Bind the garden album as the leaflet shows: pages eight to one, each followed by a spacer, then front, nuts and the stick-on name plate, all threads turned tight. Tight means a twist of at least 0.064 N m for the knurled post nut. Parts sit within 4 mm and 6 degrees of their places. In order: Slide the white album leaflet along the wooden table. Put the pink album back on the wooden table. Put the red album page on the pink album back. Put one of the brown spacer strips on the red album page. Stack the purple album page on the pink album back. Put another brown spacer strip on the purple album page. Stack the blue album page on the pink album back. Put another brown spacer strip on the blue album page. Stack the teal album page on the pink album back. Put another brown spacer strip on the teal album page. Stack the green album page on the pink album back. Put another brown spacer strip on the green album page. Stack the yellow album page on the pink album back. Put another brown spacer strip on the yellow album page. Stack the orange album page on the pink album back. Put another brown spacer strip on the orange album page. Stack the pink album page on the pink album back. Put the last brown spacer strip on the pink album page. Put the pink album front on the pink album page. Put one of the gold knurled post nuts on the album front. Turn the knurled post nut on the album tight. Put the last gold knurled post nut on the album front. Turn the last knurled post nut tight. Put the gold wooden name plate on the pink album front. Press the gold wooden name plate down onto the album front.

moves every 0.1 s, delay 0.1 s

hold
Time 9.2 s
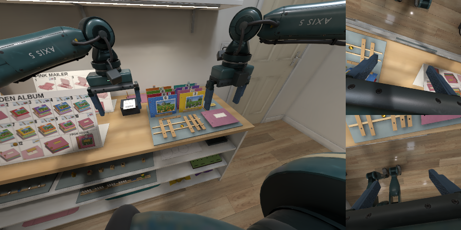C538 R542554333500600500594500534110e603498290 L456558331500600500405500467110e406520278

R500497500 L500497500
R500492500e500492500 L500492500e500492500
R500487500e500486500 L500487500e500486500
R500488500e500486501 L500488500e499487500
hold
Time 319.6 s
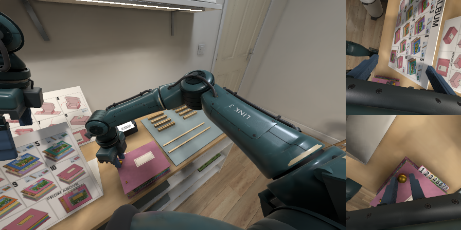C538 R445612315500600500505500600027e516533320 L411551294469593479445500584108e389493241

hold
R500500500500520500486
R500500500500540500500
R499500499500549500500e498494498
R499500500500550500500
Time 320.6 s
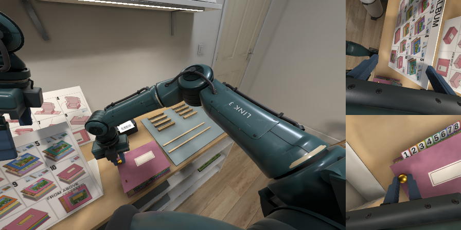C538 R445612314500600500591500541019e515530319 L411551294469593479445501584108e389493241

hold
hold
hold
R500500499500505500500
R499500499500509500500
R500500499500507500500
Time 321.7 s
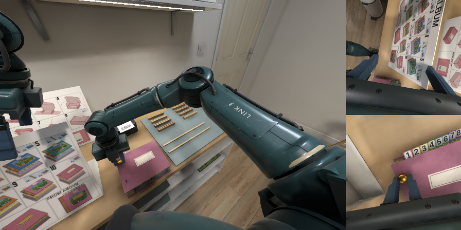C538 R445612314500600500591500541019e515530319 L411551294469593479445501584108e389493241

R500500500
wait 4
R500500501
hold
hold
R500500501500515500500
R500500501500527500500e498495498
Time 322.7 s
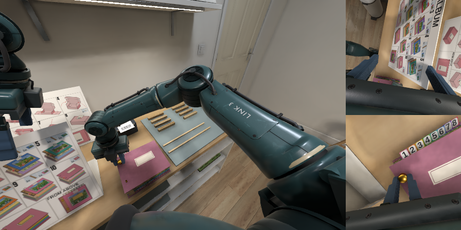C538 R445612314500600500597500523019e514530319 L411551294469593479445500584108e389493241

R500500500500521500500
hold
R500500500500502500500
hold
hold
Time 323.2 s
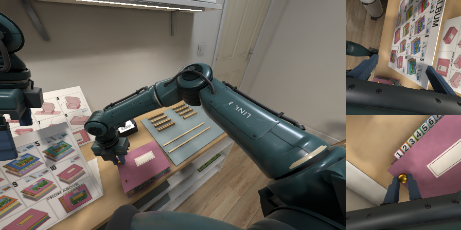C538 R445612314500600500600500504019e514528318 L411551294469593479445500584108e389493241

R500500500500500500511
hold
hold
hold
R500499500 L500499500
R500492500 L500493500
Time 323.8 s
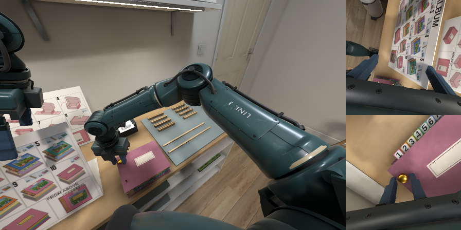C538 R445612314500600500600500504030e514528318 L411551294469593479445501584108e389493241

R500485500 L500487500
R500482500 L500485500
R500484500 L500487500
R500490500 L500492500
R500496500
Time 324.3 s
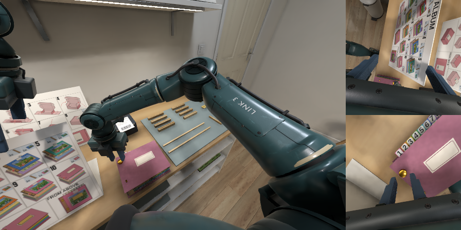C538 R445605314500600500600500504030e515525318 L411545294469593479445500584108e390492241

hold
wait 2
B500498503
B499495508
B499490514
B498486519
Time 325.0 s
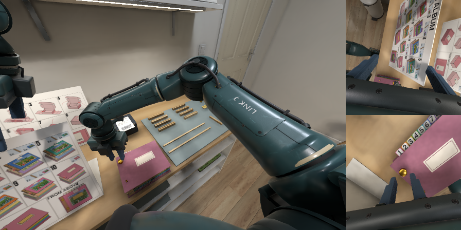C538 R445604314500600500600500504030e516525318 L411545294469593479445501584108e391491240

B498482524
B498478529
B498475534
B497472539
B497469543
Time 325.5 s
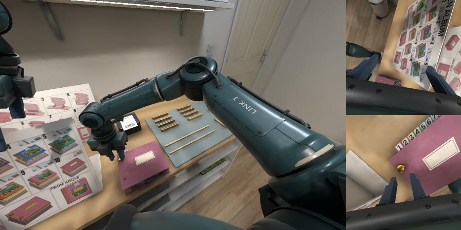C538 R445604314500600500600500504030e515525319 L411545294469593479445500584108e391491239

B497466546
B497464549
B497463551
B497462553
B497461555
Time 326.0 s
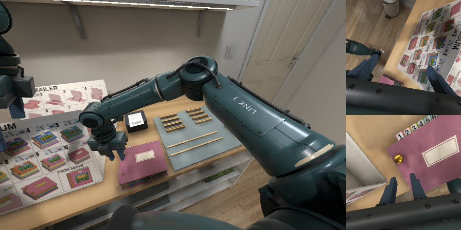C538 R445604314500600500600500504030e515525318 L411545294469593479445500584108e390491240

B497460556
B497459555
B497460554
B497461553
L500500500 B497463552
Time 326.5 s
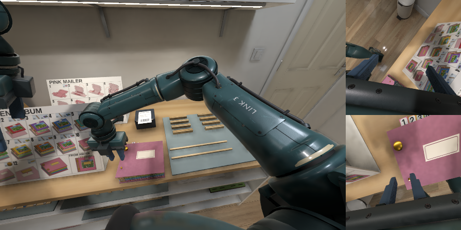C538 R445604314500600500600500504030e515525318 L411545294469593479445500584108e390491240

B497464550
B497466547
B497468543
B497471539
B497475535
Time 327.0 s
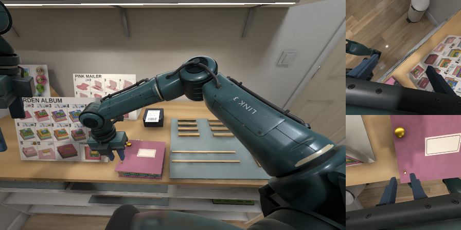C538 R445604314500600500600500504030e515525319 L411545294469593479445500584108e391491239

B498479531
B498482526
B499485520
B499489514
B499493509
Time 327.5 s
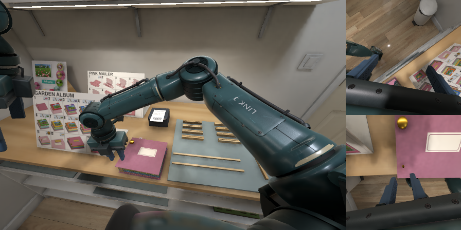C538 R445604314500600500600500504030e515525318 L411544294469593479445500584108e390491240

hold
hold
hold
hold
hold
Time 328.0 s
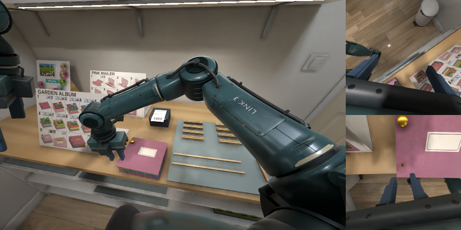C538 R445604314500600500600500504030e515525318 L411545294469593479445500584108e390491240

R512501503500497500500
R525501507500494500500
R539502512500492500500
R547503514500490500500e543492514
R551503515500488500500e547491512
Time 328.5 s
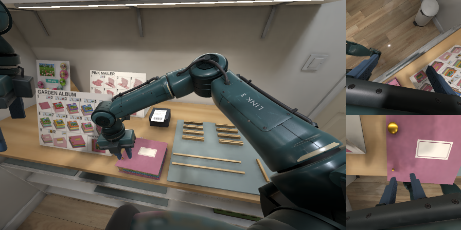C538 R456605318500600501599500513030e529523323 L411545294469593479445500584108e390491240

R552502515500488500500
R553503515500488499500
R553503515500488499500
R552503515500488499500e550500501
R552503515500489500500e549499497
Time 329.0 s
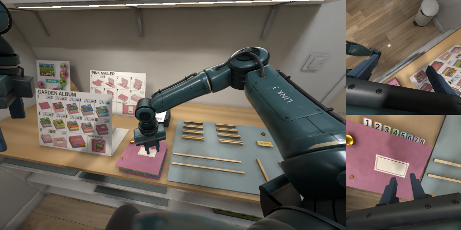C538 R484606325500600501594500534030e555521326 L411545294469593479445501584108e390491240

R552503515499489500500e549499493
R553503515499488499500
R553502515500488499500
R552503515500489499500e551511485
R552503515500489499500e550516482
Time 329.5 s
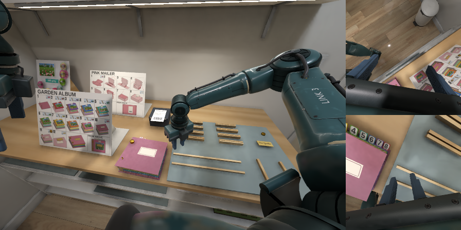C538 R511607333500600500585500553030e582523320 L411544294469593479445501584108e390491240

R553503515500488499500e545514479
R553503515500488500500e544516475
R552503515500488500500e541517473
R553503515500488499500e536517473
R552503515500488499500e531512473
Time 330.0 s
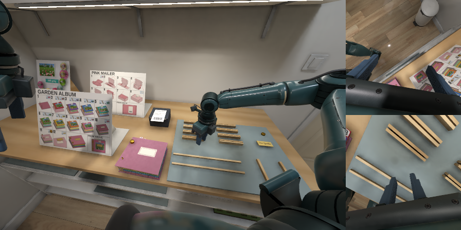C538 R538609341499600500572501570030e604532307 L411544294469593479445501584108e390491240

R552503515500488499500e526509474
R553503515500488499500e523508474
R553502515500488500500e520512476
R552503515500488500500e517512478
R553503514500488499500
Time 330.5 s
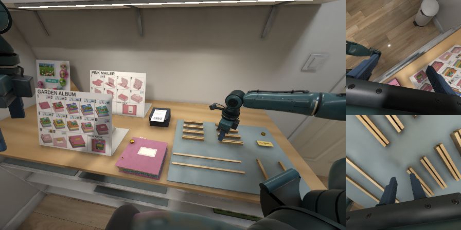C538 R566610349499600500555500583030e616538294 L411544294469593479445500584108e390491240

R552503515500488499500
R552502515500488500500
R552503514500488500500
R552503514500488499500
R552503515500488499500
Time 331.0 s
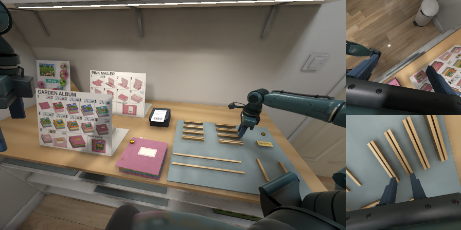C538 R593612356499600500536501593030e620540288 L411545294469593479445500584108e390491240

R552502515500488500500
R552502515501488500500
R550502515501488500500
R548502514500489499500
R539502511500491499500e490497516 Le500500500
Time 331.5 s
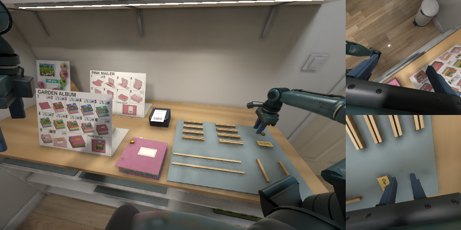C538 R618613363499600500518500598030e618541290 L411545294469593479445500584108e390491241

R529501508501493499500
R516500505
hold
R500500501
hold
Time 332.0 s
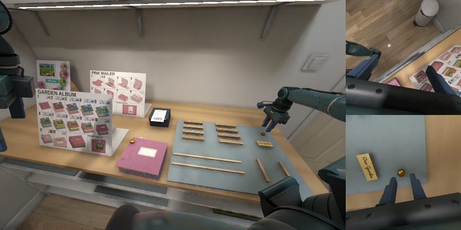C538 R630614367500600500508500600030e615540295 L411545294469593479445500584108e390491240

R500501500
R500508498
R501515497
R501518496
R500518497
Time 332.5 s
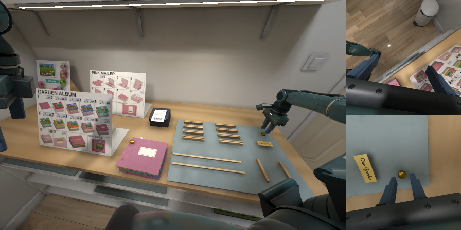C538 R631618366500600500508500600030e615541295 L411545294469593479445500584108e390491240

R500515498
R500511499
R500505500
hold
hold
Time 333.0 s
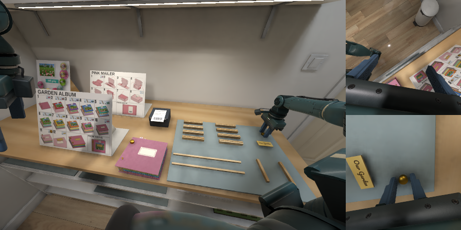C538 R631624365500600500508500600030e614543296 L411545294469593479445500584108e390491240

R500500500
R500500500500500500485
hold
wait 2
R500498500
R500487500499500500495
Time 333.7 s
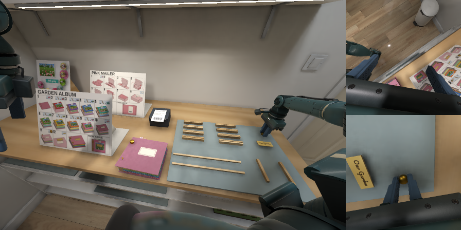C538 R631624365500600500508500600019e614543296 L411545294469593479445500584108e390491240

R497476499500499500500
R484473496500493500500
R470477492500487501500
R457486488499482501500
R450494486499480500500
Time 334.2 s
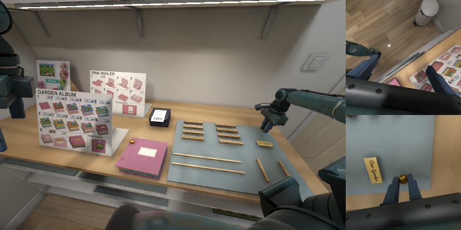C538 R622613363500600501495499600019e619541289 L411545294469593479445500584108e390491241

R446498486500478500500
R446498486500478501500
R446499485499478501500
R446499485499478501500
R446499485500477500500
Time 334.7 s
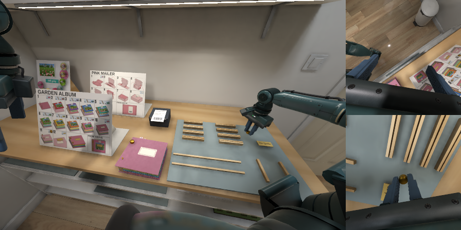C538 R594611355500600500457500590019e620541287 L411545294469593479445500584108e390491241

R447498485500478501500e494494511 Le500500500
R447498486500478501500
R446498487500478501500
R446499485499477500500
R446498485499478500500
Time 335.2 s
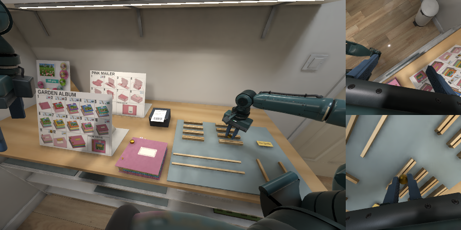C538 R566611348500600500425500566019e615538295 L411545294469593479445500584108e390491241

R446498486500478500500e478491527
R447499486500478501500e476490527
R446498486500478501500e472490528
R446498485500478501500
R446498485500478500500
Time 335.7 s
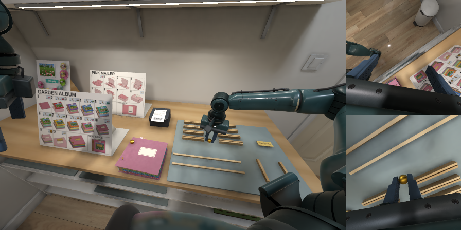C538 R538609340500600500405500531019e601533310 L411544294469593479445500584108e390491240

R447498485500478500500
R446498485499478501500e456494526
R446498485499478501500e456494523
R446498486500478501500e454495520
R447499485500478501500
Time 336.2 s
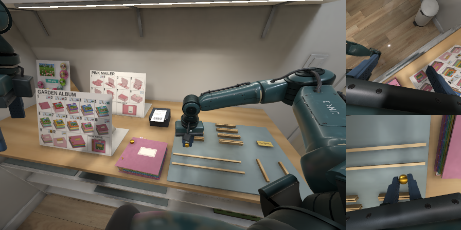C538 R510609332500600499400500491019e579531323 L411545294469593479445500584108e390491240

R446498486500478500500
R447498485500478500500
R446498485500478501500e449502507
R447498485500478501500e449501503
R447498486500478501500e447501499
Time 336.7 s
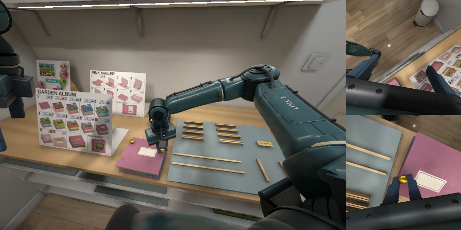C538 R482608325500600499412500452019e551532328 L411545294469593479445500584108e390491240

R447498485500478501500
R448498486501478501500
R451499486501479500500
R459499488500483500500
R470499492500488501500
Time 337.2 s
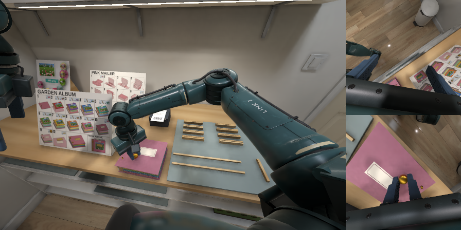C538 R456607317501600500437500422019e526535324 L411544294469593479445500584108e390491240

R484499496500494501500
hold
hold
R501500500500500500500
R500500501
R495503504e496499498
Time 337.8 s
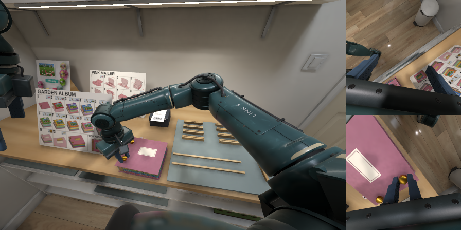C538 R450607316500600500443500417019e523535323 L411544294469593479445500584108e390491240

R491505507
R489506509
R490506508501500500500
R494504505
hold
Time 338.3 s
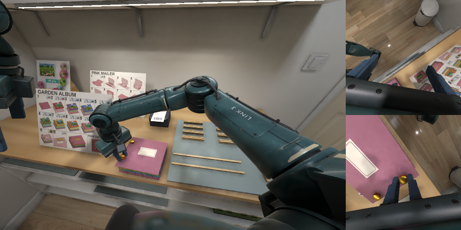C538 R445609319500600500443500418019e518538321 L411545294469593479445500584108e390491240

hold
hold
R500501500
R500503500
R500505500
R500505500
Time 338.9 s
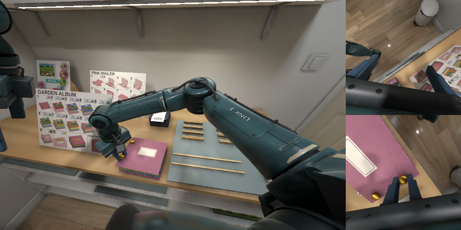C538 R445610320500600500443500418019e518538322 L411545294469593479445500584108e390491240

R500505500
hold
hold
hold
R500503500500522500500
R500503500500544500500e498497499
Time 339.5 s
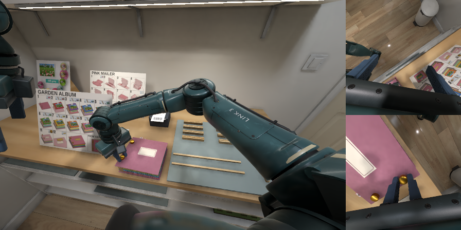C538 R445611320500600500441500419019e518539322 L411545294469593479445500584108e390491241

R500503500500554500500
R500503500500555500500
R500503500500556500500e498497499
R500503500500556500500
R500503500500556500500
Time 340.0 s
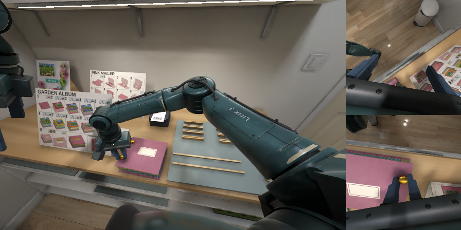C538 R445611320500600500400500492019e518537321 L411544294469593479445500584108e390491240

R500502500500556500500e499496499
R500502500500556500500
R500502500500555500500e499496499
R500502500500556500500e499496499
R500502500500556500500e497494498
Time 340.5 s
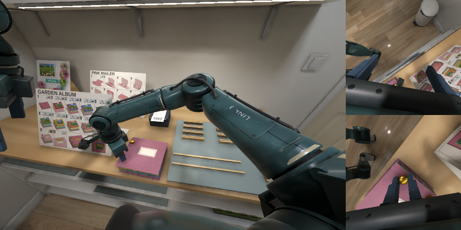C538 R445611320500600500446500584019e517534321 L411545294469593479445500584108e390491241

R500502500500556500500
R500502500500555500500e498494498
R500502500500556500500
R500502500500556500500e499494498
R500502500500556500500
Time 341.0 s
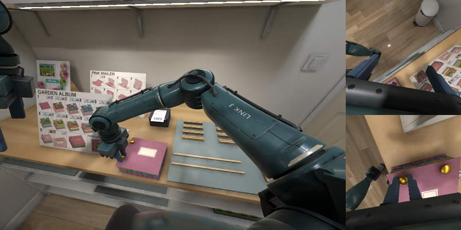C538 R445611320500600500542500591019e516531320 L411545294469593479445500584108e390491241

R500502500500555500500e496493497
R500502500500556501500
R500502500500556501500
R500502500500556500500e496492496
R500502500500556500500
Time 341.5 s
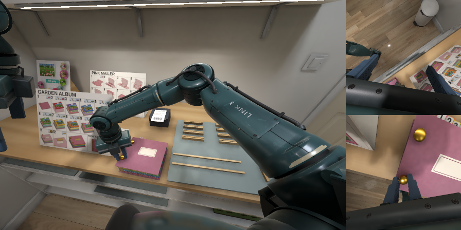C538 R445611320500600500599500515019e514528318 L411545294469593479445500584108e390491241

R500501500500555500500
R499501500500555500500e495491495
R499501500500556500500
R499501500500552500500
R499501500500533501500e496494496
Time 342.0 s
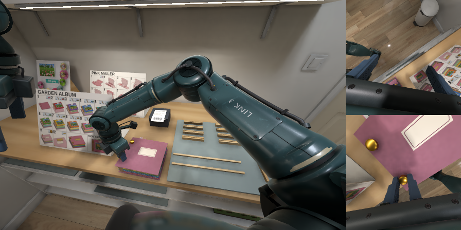C538 R445612320500600500567500426019e512524316 L411545294469593479445500584108e390491241

R499501500500513501500
hold
hold
R500500500500500500500
hold
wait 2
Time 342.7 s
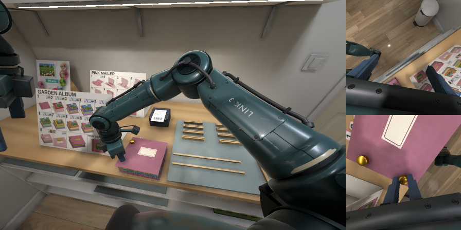C538 R445611320500600500550500413019e512522315 L411544294469593479445500584108e390491240

R499501500500477500510
R499501500500455500508
R499501500500445500500e504510505
R500501501500444500500
R500501501500444500500e504508504
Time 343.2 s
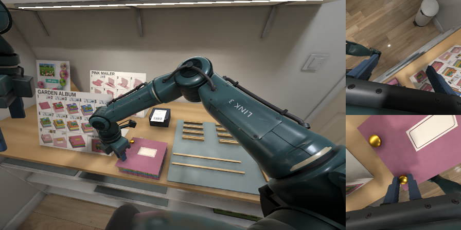C538 R445611320500600500594500467019e514526318 L411544294469593479445500584108e390491241

R500501501500445500500
R500501500500445500500
R500500500500445500500e503507503
R500501500500444500500
R500500500500444500500e502506502
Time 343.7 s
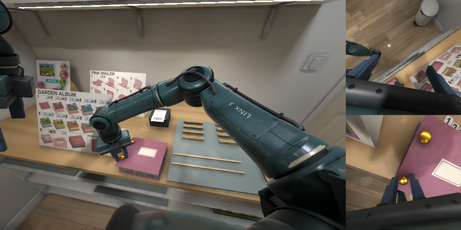C538 R445612320500600500579500561027e515530319 L411545294469593479445500584108e390491240

R501501500500445500500
R500500500500445500500e503506502
R500500500500445500500
R500500500500444500500e501504501
R500500499500444500500
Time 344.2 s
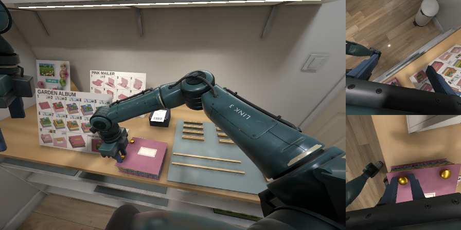C538 R445612320500600500491500600027e517534320 L411544294469593479445500584108e390491240

R500500500500445500500
R500500500500445500500e500505501
R500500500500445500500
R500500500501444500500
R500501500500444500500e501502500
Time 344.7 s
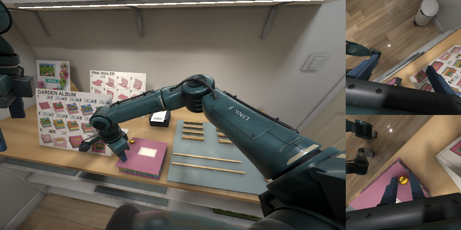C538 R445612320500600500412500547027e517537321 L411545294469593479445500584108e390491240

R500500500500445500500
R500500500500445500500
R500500500500444500500e502503501
R500500500500444500500
R500500500500445500500
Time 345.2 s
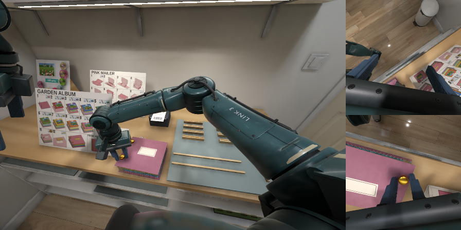C538 R445611320500600500408500460027e518538321 L411544294469593479445500584108e390492240

R500501500500445500500e503505501
R500500500500445500500
R500500500500448500500e500501500
R500500500500466500500
hold
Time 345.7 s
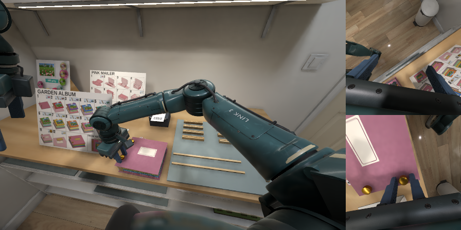C538 R445611320500600500479500402027e518539322 L411544294469593479445500584108e390491240

hold
R500500500500500500500
hold
R500500500500504500486
R500500500500522500500
R500500500500542500500e501498500
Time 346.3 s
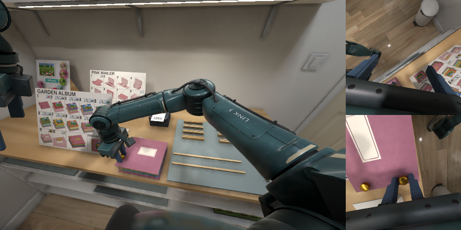C538 R445611320500600500472500404019e518539321 L411544294469593479445500584108e390491240

R500500500500553500500
R500500500500556500500e498494499
R500500500500556500493
R500500500500555500504
R500500500500555500500e501498500
